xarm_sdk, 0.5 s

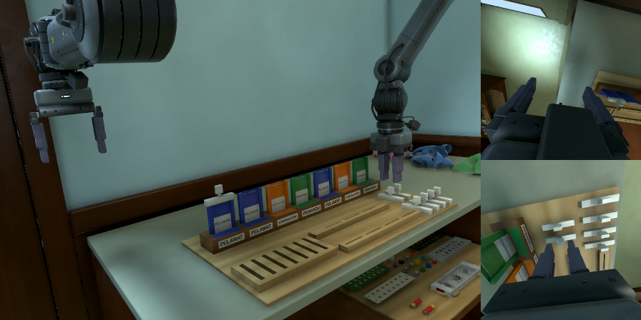R 314 -466 78, 0 0 -100, -100 0 0, 28. L 526 276 259, 0 0 -100, 0 -100 0, 94. Base. Camera -225 380 349, 82 -54 -20, -56 -82 -9
right.set_servo_cartesian([314.0, -466.0, 77.7, 179.9, 0.0, -90.0])
right.set_gripper_position(253)
left.set_servo_cartesian([525.6, 276.3, 259.3, 180.0, 0.0, 0.0])
left.set_gripper_position(850)
base.move(0.0, 0.0, 0.0)

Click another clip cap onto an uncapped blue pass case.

right.set_servo_cartesian([313.9, -466.6, 68.2, 180.0, 0.0, -89.8])
left.set_servo_cartesian([525.7, 276.6, 259.4, 180.0, 0.0, 0.0])
base.move(0.0, 0.1, 0.0)
